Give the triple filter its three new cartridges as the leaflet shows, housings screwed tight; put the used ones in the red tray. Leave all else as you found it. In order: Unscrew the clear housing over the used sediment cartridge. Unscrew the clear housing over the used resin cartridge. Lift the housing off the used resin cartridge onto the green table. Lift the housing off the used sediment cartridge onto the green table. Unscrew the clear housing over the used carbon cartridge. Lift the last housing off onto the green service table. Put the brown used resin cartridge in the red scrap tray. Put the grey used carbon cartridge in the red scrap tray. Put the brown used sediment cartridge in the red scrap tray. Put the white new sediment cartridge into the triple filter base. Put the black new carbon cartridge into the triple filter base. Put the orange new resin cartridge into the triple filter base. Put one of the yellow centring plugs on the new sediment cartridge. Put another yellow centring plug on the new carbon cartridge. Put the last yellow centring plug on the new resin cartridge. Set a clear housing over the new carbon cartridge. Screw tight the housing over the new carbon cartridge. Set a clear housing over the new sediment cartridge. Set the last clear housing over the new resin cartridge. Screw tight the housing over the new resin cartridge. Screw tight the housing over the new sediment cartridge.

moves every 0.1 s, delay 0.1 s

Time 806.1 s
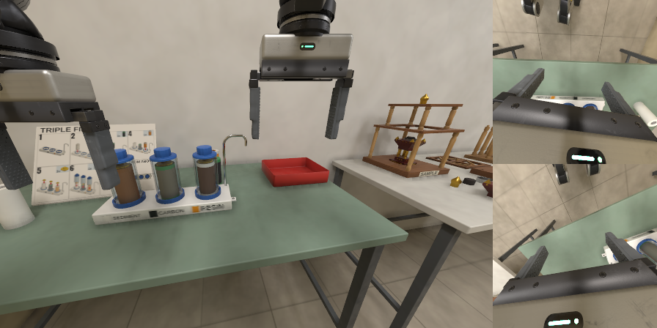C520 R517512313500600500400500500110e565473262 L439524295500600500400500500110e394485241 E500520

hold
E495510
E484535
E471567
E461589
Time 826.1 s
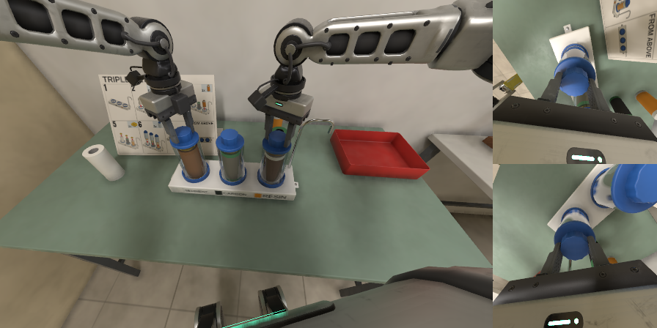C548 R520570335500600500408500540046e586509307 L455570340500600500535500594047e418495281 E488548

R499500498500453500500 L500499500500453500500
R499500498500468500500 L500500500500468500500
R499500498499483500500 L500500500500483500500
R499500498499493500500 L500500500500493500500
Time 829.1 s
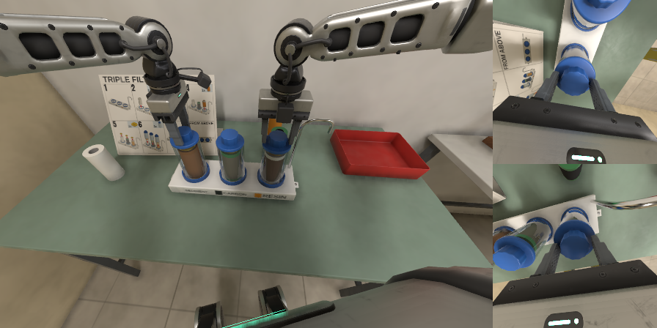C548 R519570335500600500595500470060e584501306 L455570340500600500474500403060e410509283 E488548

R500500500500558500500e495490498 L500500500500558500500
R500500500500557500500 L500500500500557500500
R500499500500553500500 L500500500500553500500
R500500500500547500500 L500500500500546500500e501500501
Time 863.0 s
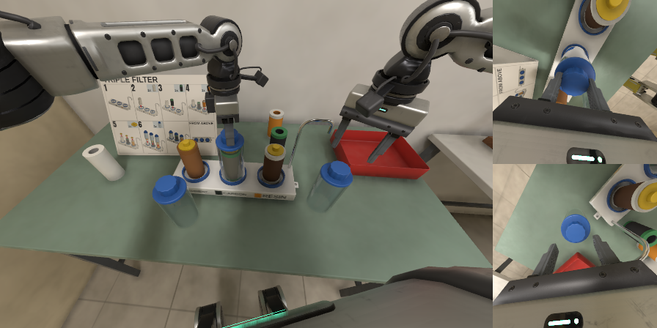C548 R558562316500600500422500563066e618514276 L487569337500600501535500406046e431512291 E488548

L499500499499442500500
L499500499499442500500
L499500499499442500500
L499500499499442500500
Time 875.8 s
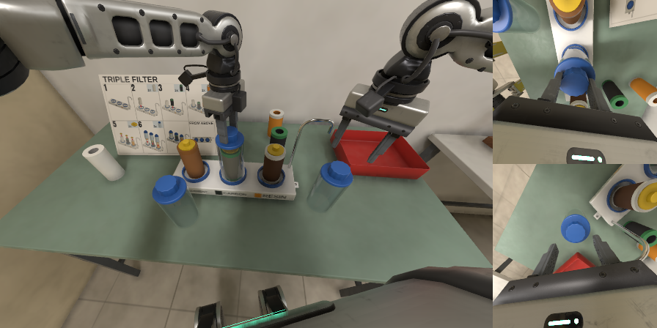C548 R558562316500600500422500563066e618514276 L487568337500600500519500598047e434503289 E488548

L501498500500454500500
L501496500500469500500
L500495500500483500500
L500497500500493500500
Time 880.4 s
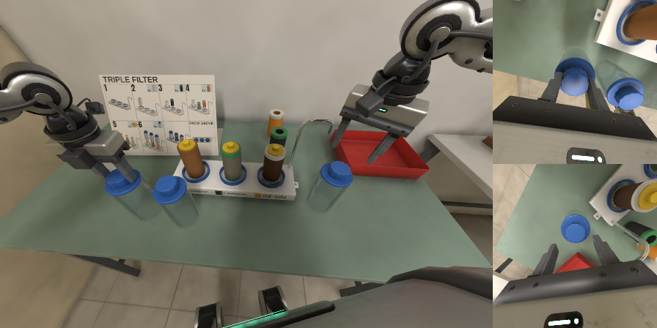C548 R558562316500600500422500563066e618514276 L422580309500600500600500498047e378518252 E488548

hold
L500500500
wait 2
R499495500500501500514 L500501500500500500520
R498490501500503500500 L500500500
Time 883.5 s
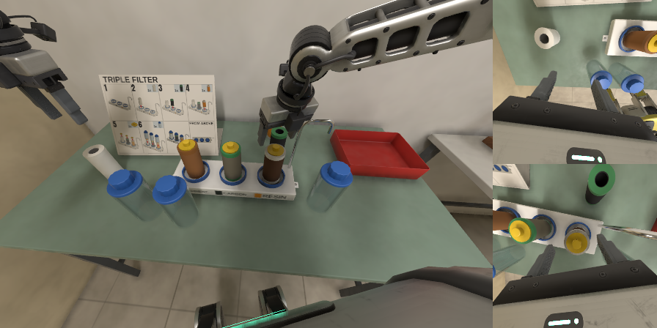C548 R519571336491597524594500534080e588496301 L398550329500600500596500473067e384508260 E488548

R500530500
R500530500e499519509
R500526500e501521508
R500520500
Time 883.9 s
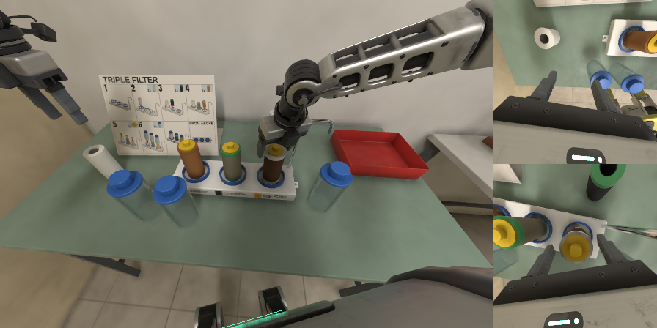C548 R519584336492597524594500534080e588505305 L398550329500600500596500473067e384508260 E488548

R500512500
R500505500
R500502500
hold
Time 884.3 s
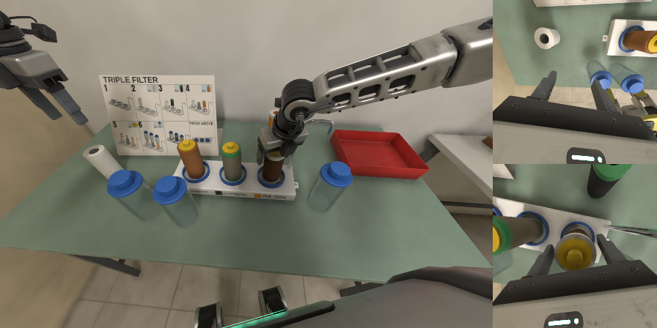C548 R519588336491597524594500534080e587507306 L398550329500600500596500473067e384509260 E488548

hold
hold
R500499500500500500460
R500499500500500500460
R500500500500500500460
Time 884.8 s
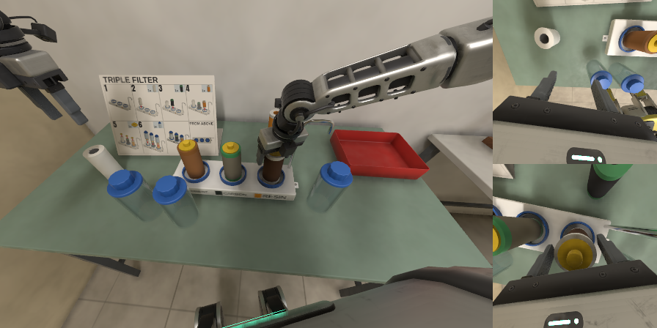C548 R519588336491597524594500534058e587507306 L398550329500600500596500473067e384509260 E488548

R500500500500500500490
R500497500500500500490
R500491500500500500490
R500476500
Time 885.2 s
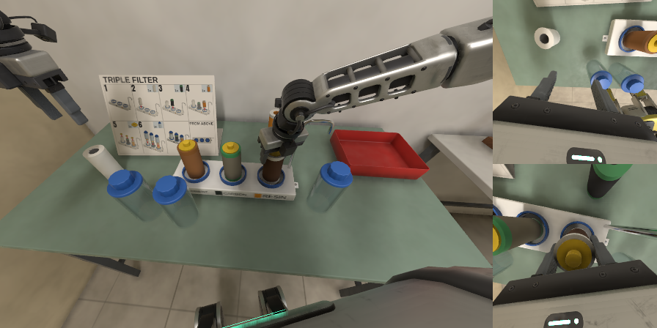C548 R519588336491597524594500534057e588506305 L398550329500600500596500473067e384509260 E488548

R500457500
R499442500
R499436500e504476486
R500434500e502475485
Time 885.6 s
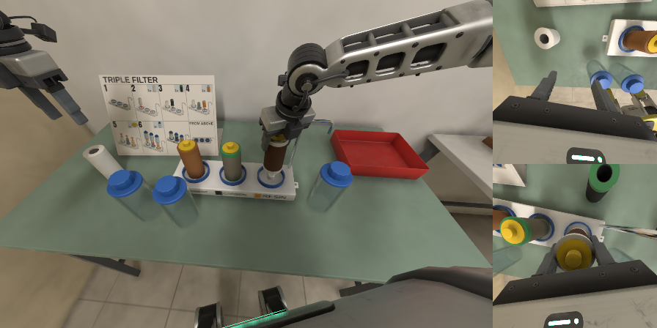C548 R519568336491597524594500534058e591498300 L398550329500600500596500473067e384509260 E488548

R500433500e500477486
R500434501e498479488
R502437502e496480489
R512448506500502500500e501486490
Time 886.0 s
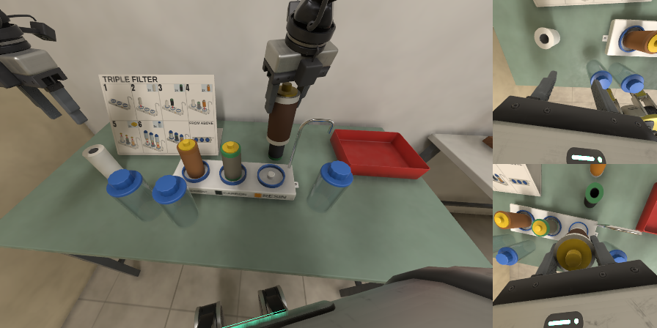C548 R519539337491597524594500534058e590488295 L398549329500600500596500473067e384508260 E488548

R527464514501504500500e510496490
R542481522501506500500e518505490
R553493527500507500500e522512490
R558498529500508500500e521514491
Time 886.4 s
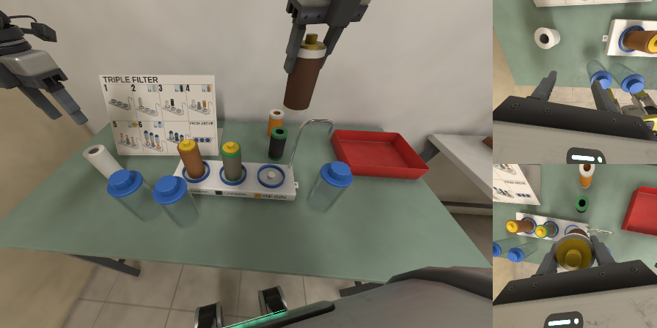C548 R533526344493597525596500527058e597490290 L398550329500600500596500473067e384509260 E488548

R558499529500508500500e518514492
R558499529500508500500e514512494
R559500530500509499500e509510497
R559500530500509499500e505507499
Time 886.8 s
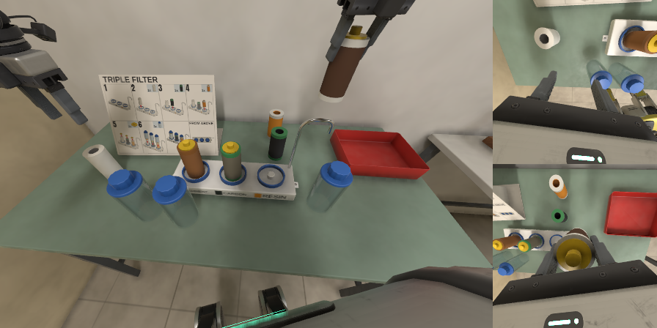C548 R559526357495597525599501515058e603495288 L398550329500600500596500473067e384508260 E488548

R558500530501508500500e502505501
R558499530501508500500
R558499530501508499500
R554501528501508499500
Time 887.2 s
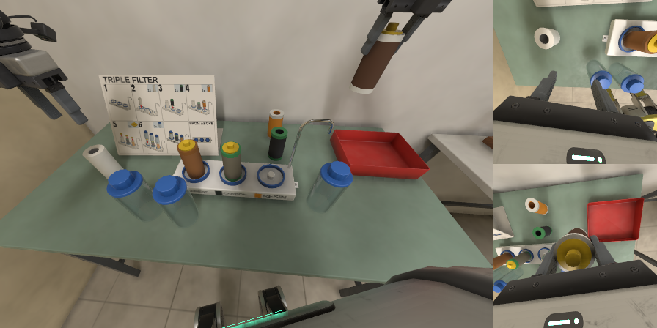C548 R585526370498597525600501503058e601497291 L398550329500600500596500473067e384508260 E488548

R548505525501507499500
R539513521501506499500
R524531514
R511548508500502499500
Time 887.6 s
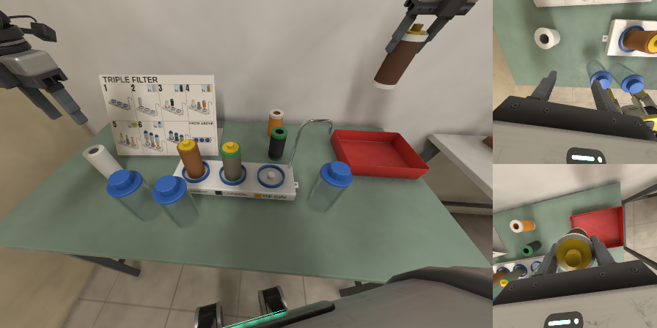C548 R605531379501597526600500493057e597501297 L398550329500600500596500473067e384508260 E488548

R504559504
R500563501
R499564500e513521494
R499560500e508519497
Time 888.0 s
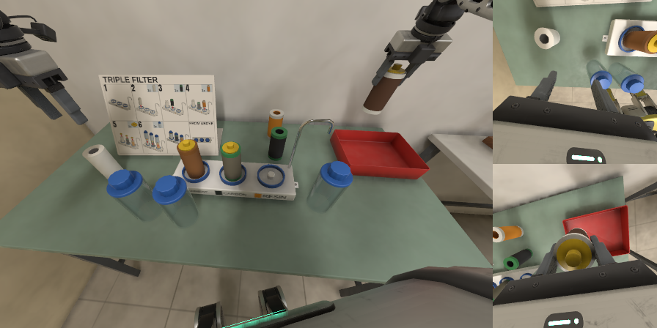C548 R606558381503597526600500492057e604511295 L398550329500600500596500473067e384508260 E488548

R499552500e504517499
R499540500
R499523499
R499509499
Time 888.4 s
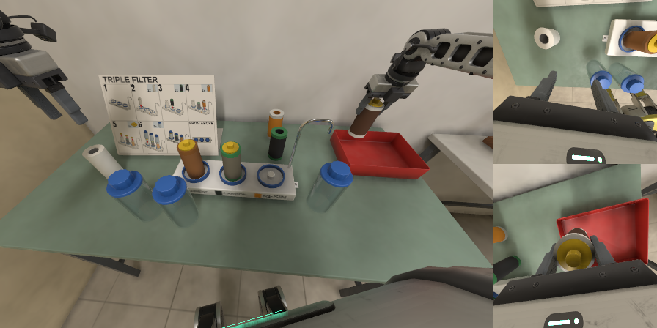C548 R606579381502597525600500492058e605517295 L398550329500600500596500473067e384508260 E488548

hold
hold
R500501500
R500504500
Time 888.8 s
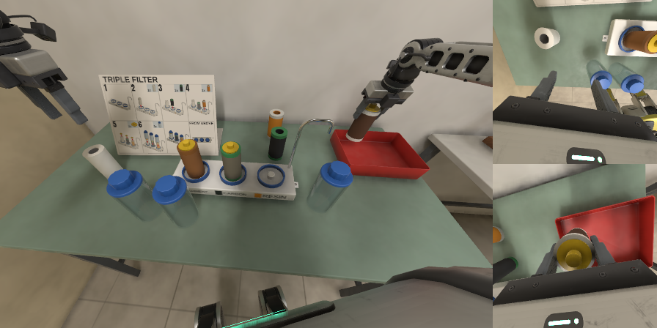C548 R606580381502597526600500492058e605518295 L398550329500600500596500473067e384508260 E488548

R500513500
R500522500
R500527500
R500527500
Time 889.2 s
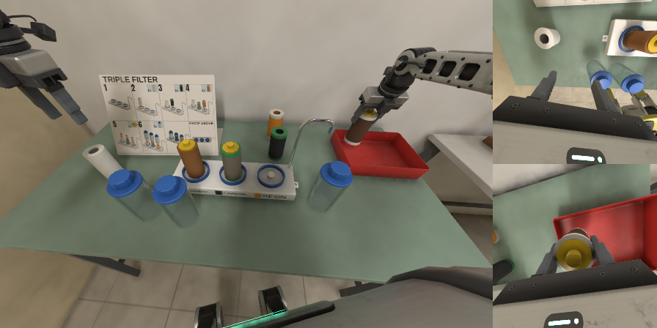C548 R606588381502597525600500492058e604521296 L398550329500600500596500473067e384508260 E488548

R500522500
R500515500
R500508500
R500503499
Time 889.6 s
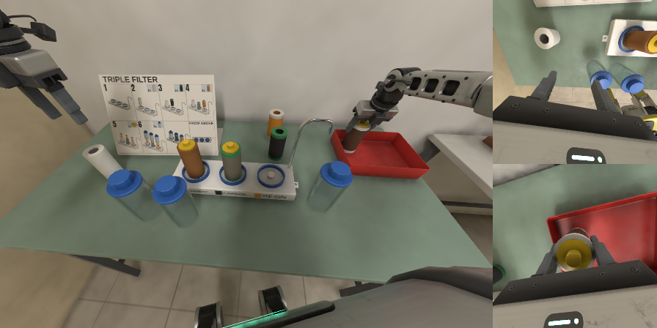C548 R606597381502597525600500492058e603524297 L398550329500600500596500473067e384508260 E488548

R499500500
hold
hold
hold
R500500500500500500522
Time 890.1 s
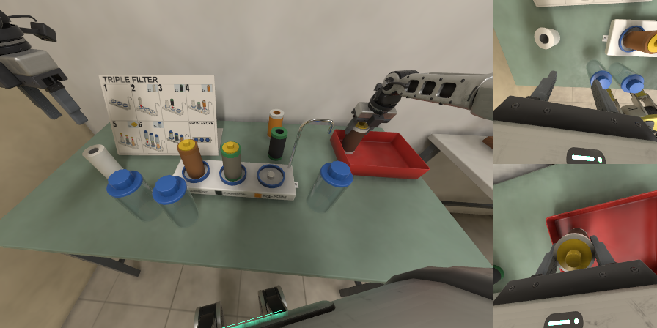C548 R606597381502597526600500492058e603524297 L398550329500600500596500473067e384508260 E488548

hold
hold
hold
R501497499
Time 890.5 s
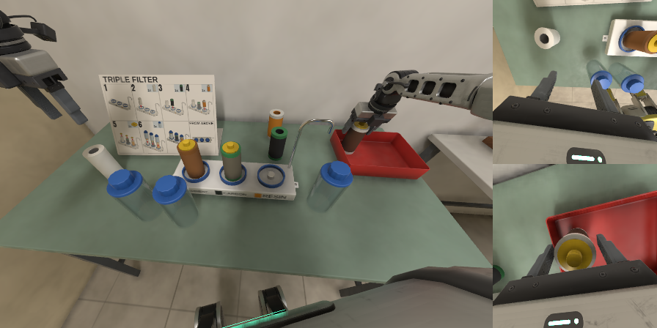C548 R606597381502597526600500492080e603524298 L398550329500600500596500473067e384508260 E488548

R501491499
R500476500
R499457500
R493447498500499500500
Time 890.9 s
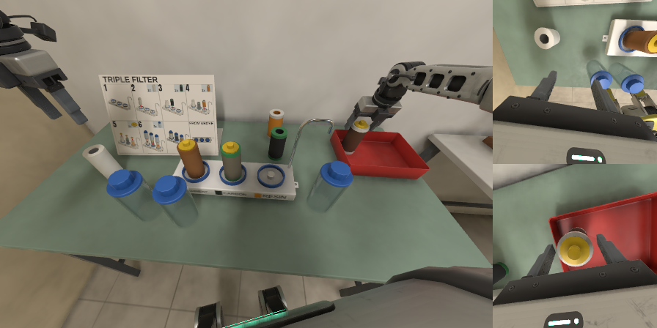C548 R606586381502597526600500492080e605520296 L398550329500600500596500473067e384508260 E488548

R482451493499497500500e504478492
R467463488497496500500e502480493
R451476483496494500500e501485494
R441484479496493501500e499488498
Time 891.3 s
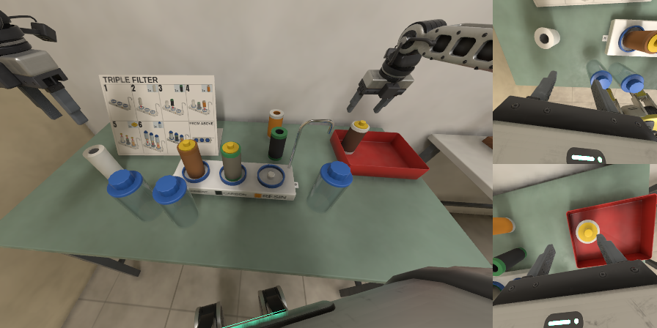C548 R592570376501597523600500498080e606512293 L398550329500600500596500473067e384508260 E488548

R438487477496492500500
R437487477496492500500
R437487478495492500500
R436487478495492500500
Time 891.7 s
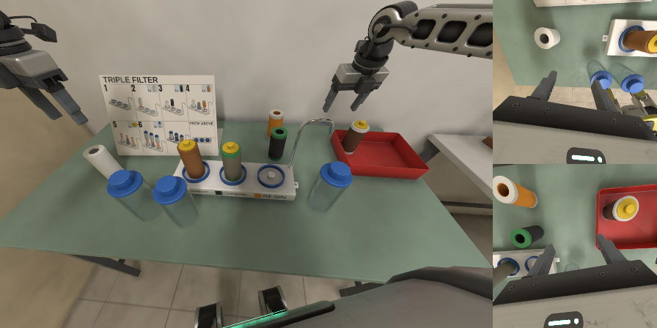C548 R565563366499598517600499510080e603508295 L398550329500600500596500473067e384509260 E488548

R437487477496492500500e478484513
R437487477496492500500e474483514
R438487477495492500500e470485516
R438487478495492500500e466486516
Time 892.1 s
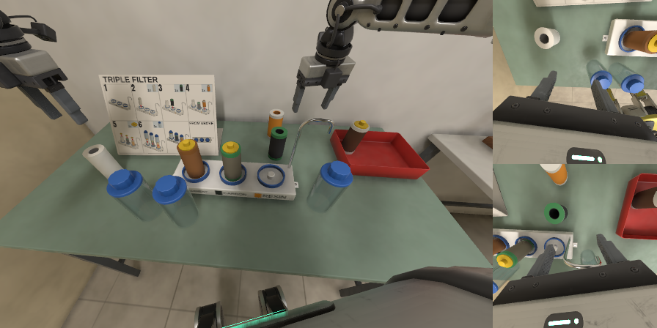C548 R537557356498599511598500522080e591500301 L398550329500600500596500473067e384508260 E488548

R438487478496492500500e462486515
R438487477496492499500
R438487477496492499500
R439488478496492499500
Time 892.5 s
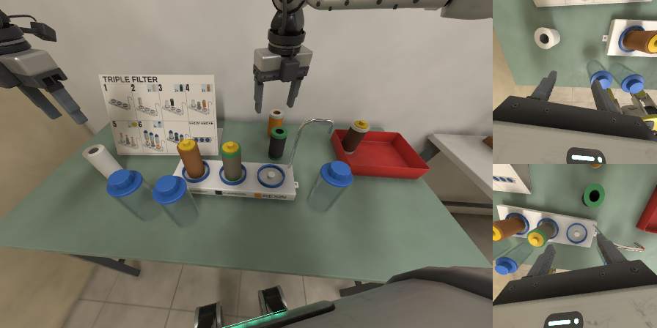C548 R510551346499600505594500534080e573495307 L398549329500600500596500473067e384508260 E488548

R441490479497493499500
R451502482497494499500
R466523488498496500500
R482539494499498501500e485513507
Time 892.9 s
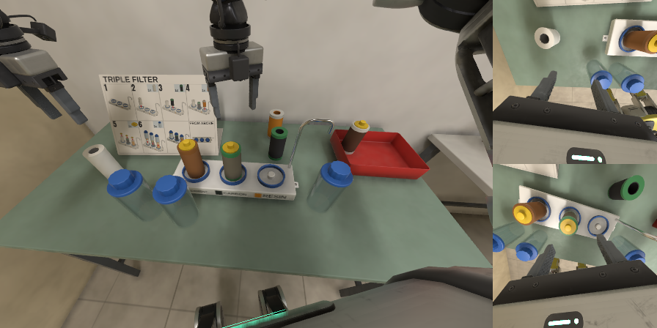C548 R489553338500600500591499542080e555495311 L399550329500600500596500473067e384508260 E488548

R494544498
R499536500
R501521500500500500500
R501508500
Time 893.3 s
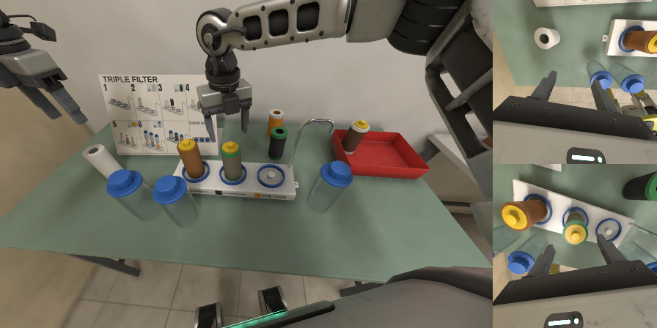C548 R487568337500600500590500543080e554501313 L398549329500600500596500473067e384508260 E488548

R500502500
hold
hold
R500502500
R500506500
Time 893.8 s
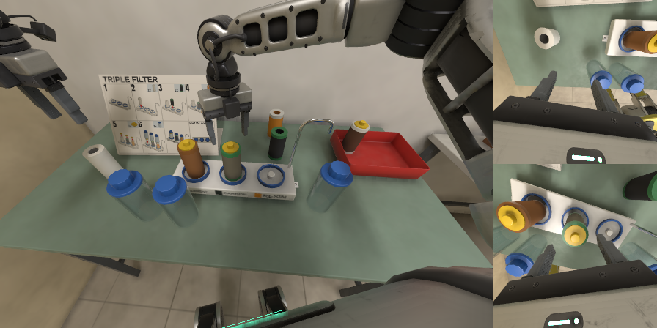C548 R487569337500600500590500543080e554501313 L398549329500600500596500473067e384508260 E488548

R500514500
R500522500
R500528500
R500529500
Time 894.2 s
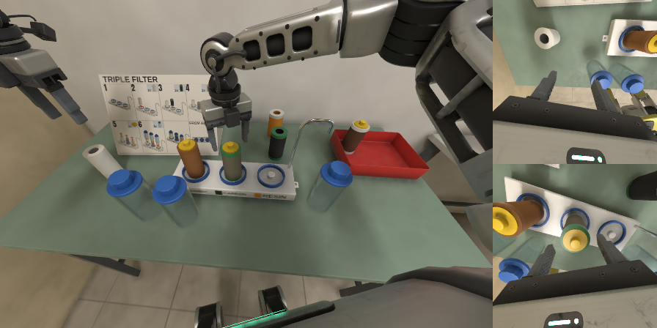C548 R487578337500600500590500543080e553505314 L398549329500600500596500473067e384508260 E488548

R500525500
R500518500
R500510500
R500505500
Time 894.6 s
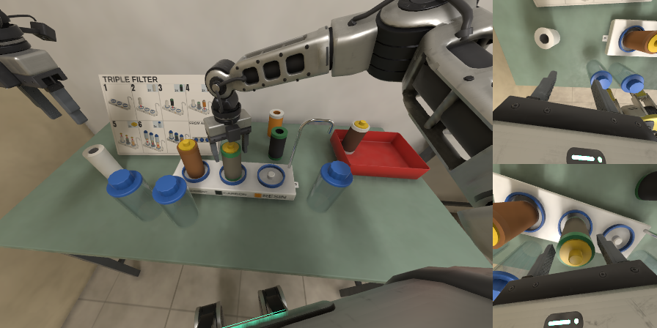C548 R487586337500600500590500543080e552509315 L398549329500600500596500473067e384508260 E488548

hold
hold
hold
R500500500500500500460
R500500500500500500460
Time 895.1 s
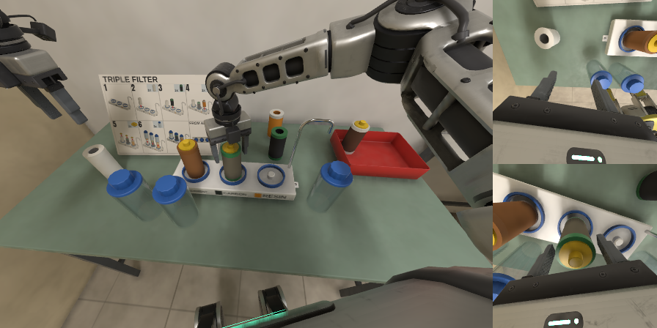C548 R487587337500600500590500543068e552510316 L398549329500600500596500473067e384508260 E488548

R500500500500500500460
R500500500500500500490
R500496500500500500490
R500490500500500500490
R500475500
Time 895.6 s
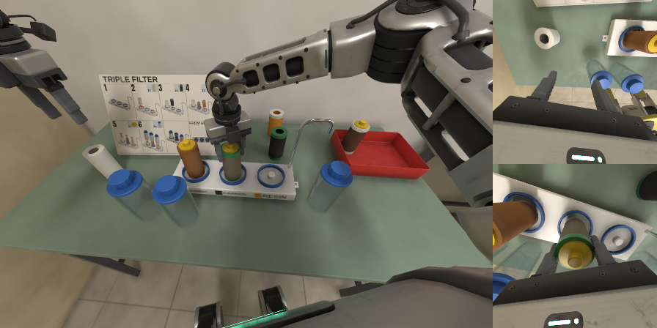C548 R487586337500600500590500543058e552509315 L398549329500600500596500473067e384508260 E488548

R500455500
R500440500
R500434500e502469489
R500433500e499470488
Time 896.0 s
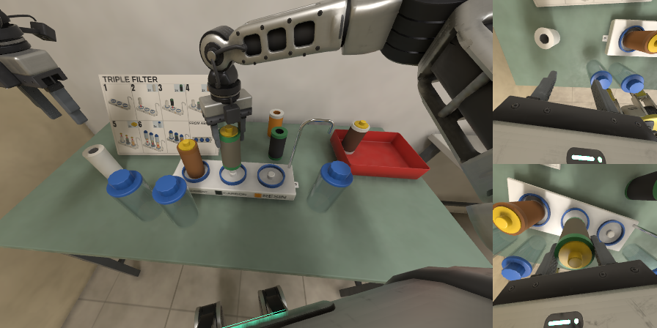C548 R487565337500600500590500543058e554498312 L398549329500600500596500473067e384508260 E488548

R500433500e496473487
R505439500
R515448501500501500500
R532463504500504500500
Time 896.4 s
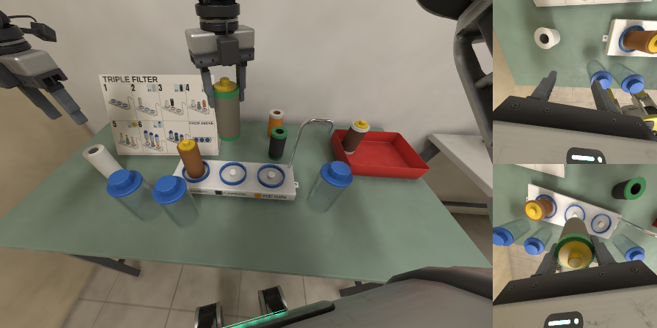C548 R489538337500600500591500543058e555488306 L398550329500600500596500473067e384508260 E488548

R550480507500506500500
R562493508500507500500
R566497508500507500500
R566497508500507500500e548505485
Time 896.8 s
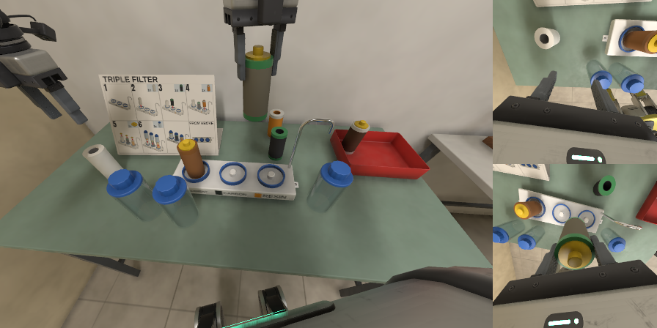C548 R511530340500600500594500534058e575488302 L398549329500600500596500473067e384508260 E488548

R566496508500507499500e544506483
R567496508500507499500e540509483
R567497508500507500500e537512482
R566497508500507500500e532513483
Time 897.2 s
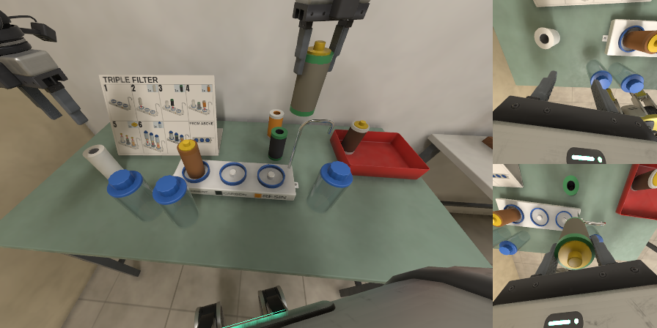C548 R541529344500600500597500524058e594492295 L398550329500600500596500473067e384509260 E488548

R566496508500507499500e527512483
R566496508500507499500e523511484
R567497509500507500500e519510486
R567497509500507500500
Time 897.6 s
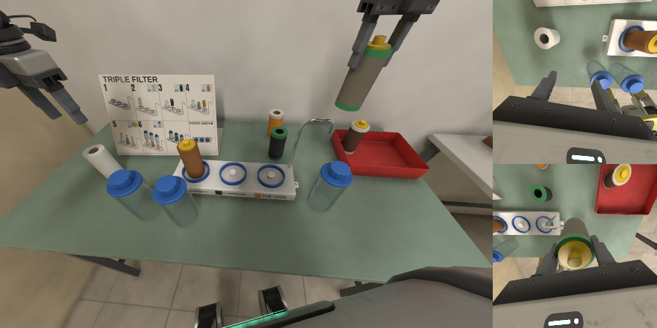C548 R570527347500600500599500513058e605497287 L398550329500600500596500473067e384508260 E488548

R566496509500508499500
R566496509500508499500
R566496509500507499500
R563498508500506499500
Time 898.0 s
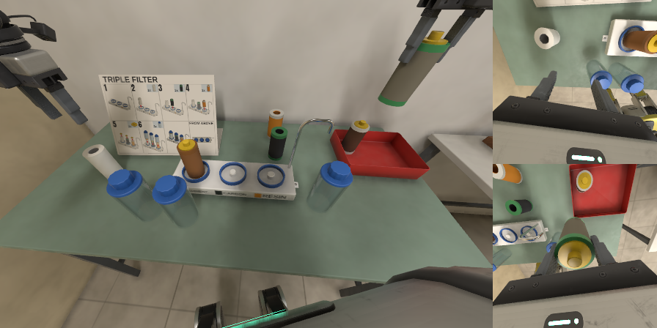C548 R600526351499600500600501502058e607500286 L398550329500600500596500473067e384508260 E488548

R556500507500506499500
R548506507501506499500
R534523506501504499500
R521542504
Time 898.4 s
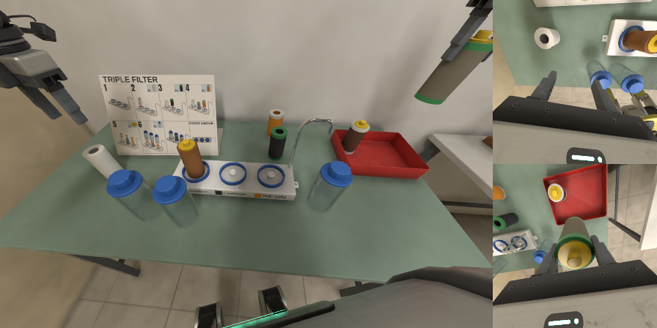C548 R623528354499600500600501493058e605501289 L398550329500600500596500473067e384508260 E488548

R510557502500501499500e519522488
R502564501
R499565501
R499563501
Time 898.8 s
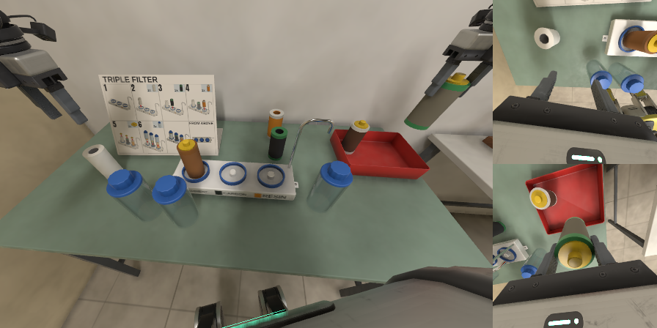C548 R627554354500600500600500492058e613512284 L398550329500600500596500473067e384508260 E488548

R499556500
R500544500
R500526500
R499511500
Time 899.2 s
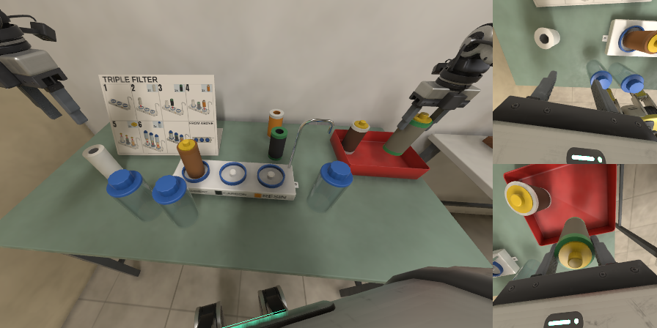C548 R627577354500600500600500492058e615518283 L398550329500600500596500473067e384508260 E488548

R499503500
R500500500
hold
hold
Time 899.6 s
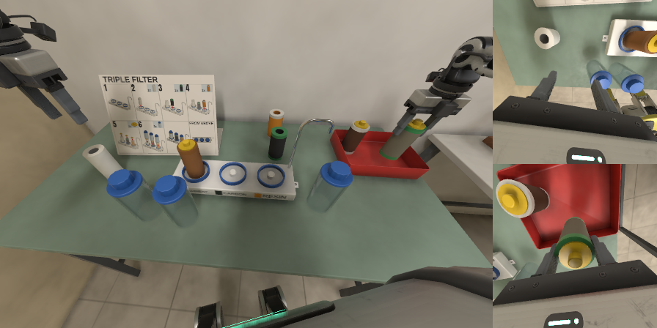C548 R627579354500600500600500492058e615519283 L398550329500600500596500473067e384508260 E488548

R500501500
R500505500
R500514501
R499522501
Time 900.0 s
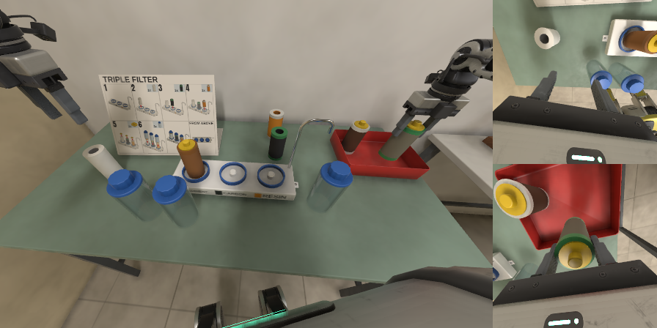C548 R627582355500600500600500492058e614520284 L398550329500600500596500473067e384508260 E488548

R499527500
R500527500
R501522500
R500516500
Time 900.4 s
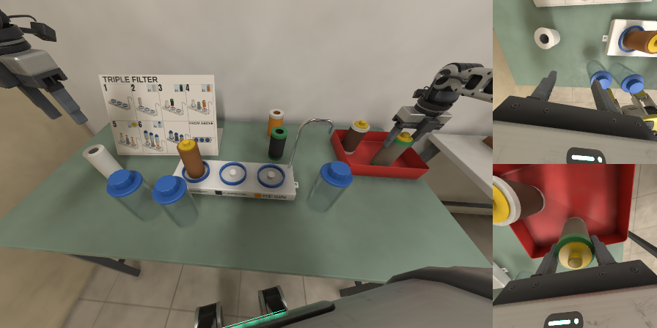C548 R626593355500600500600500492058e614523285 L398550329500600500596500473067e384508260 E488548

R500509500
R500504500
hold
hold
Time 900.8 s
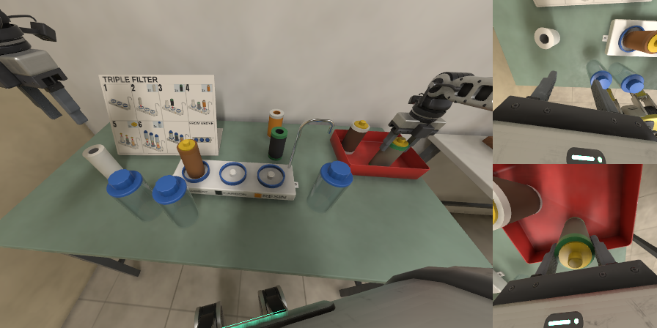C548 R627596355500600500600500492058e613524286 L398550329500600500596500473067e384508260 E488548

R500500500500500500522
hold
hold
hold
R500497500
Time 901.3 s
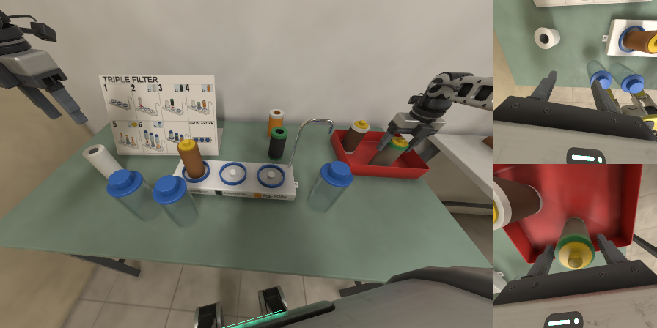C548 R627596355500600500600500492080e613524286 L398550329500600500596500473067e384508260 E488548

R500490500
R500475500
R500456500e502483493
R500441499e502481495
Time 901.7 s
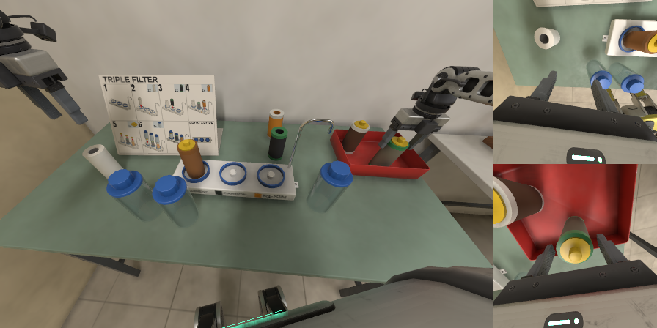C548 R626588355500600500600500492080e614520284 L398550329500600500596500473067e384508260 E488548

R500434499e499481498
R496438499
R487444499
R472459498
